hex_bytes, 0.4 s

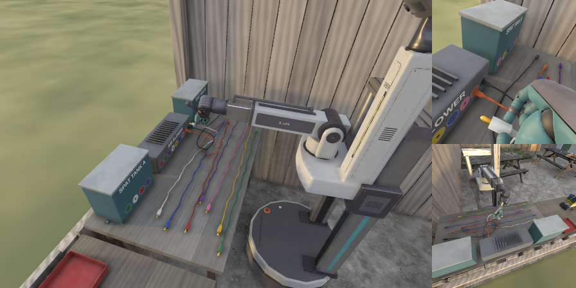R -104 715 1064, -40 91 -5, 25 16 96, 0, tips 16 35 105, 19 58 103, 7 33 70, -8 29 64, -17 31 56. Base. Camera 902, 1 62 78, 100 -2 0

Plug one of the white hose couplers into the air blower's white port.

80B666D1E800800800FE6800800800800800800800800800800800800800800800800800800
